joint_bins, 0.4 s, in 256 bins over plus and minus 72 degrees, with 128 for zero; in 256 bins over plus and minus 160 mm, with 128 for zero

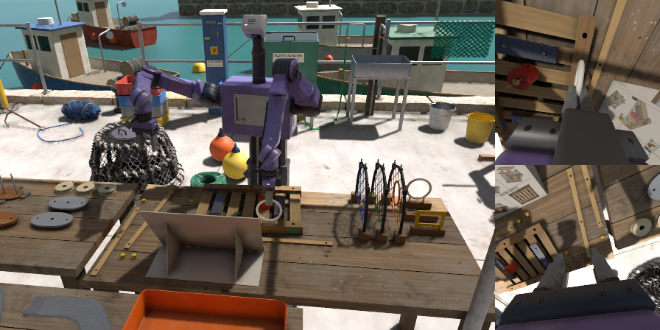R joints 142 62 44 101 78 107 -4, 488 -353 345, 0 0 -100, -1 -100 0, 50. L joints 140 -14 7 111 20 -32 114, 459 159 151, 1 0 -100, 98 21 1, 9. Torso joints 830. Base. Camera 1780 515 1033, -84 -28 -46, -31 95 -2

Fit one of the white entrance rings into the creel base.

128 128 128 128 128 128 128 135 127 128 128 127 128 128 128 0 128 128 128 128
